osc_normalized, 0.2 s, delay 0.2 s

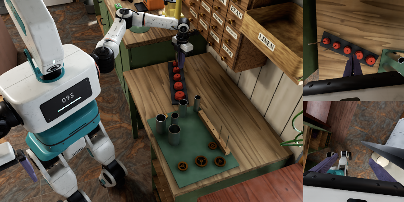R 299 -310 397, -1 0 -100, -22 -97 0, 128. L 109 706 149, 0 0 -100, 98 -20 0, 3. Base. Camera 852 -265 1128, -49 48 -72, 71 70 -2

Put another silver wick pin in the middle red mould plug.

[0.000, 0.000, 0.000, 0.000, 0.000, 0.000, -1.00, -0.049, 0.026, -0.030, 0.000, 0.000, 0.000, 1.00, 0.000, 0.000, 0.000]
